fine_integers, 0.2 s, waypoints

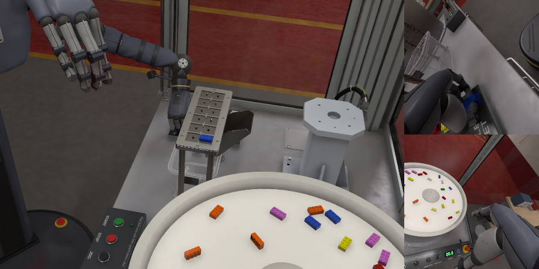R 611 -12 1378, 0 0 -100, 100 0 0, 96, tips 15 -12 123, 21 106 124, 4 106 125, -13 107 122, -28 104 102. L 209 533 734, 12 7 -99, -63 78 -2, 4, tips 18 -33 106, 18 -60 108, 6 -44 64, -10 -42 57, -22 -42 52. Base. Camera 1146 -297 1721, -55 56 -62, 68 73 6
61113,-1196,137818,-22205,-22216,-5,9600,1495,-1203,12307,2111,10564,12424,395,10632,12533,-1254,10667,12163,-2815,10435,10223,20877,53280,73439,-10014,28295,442,424,1820,-3283,10631,1845,-5966,10772,620,-4449,6369,-990,-4237,5661,-2203,-4170,5205,0,0,0

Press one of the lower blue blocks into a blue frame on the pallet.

61136,-1133,137807,-22207,-22216,0,9600,1492,-1200,12307,2112,10562,12425,393,10631,12533,-1256,10666,12164,-2816,10434,10224,20784,53291,73023,-10020,28301,444,0,1826,-3597,10462,1912,-5560,10579,618,-4440,6367,-998,-4231,5634,-2170,-4170,5226,-7,2,3
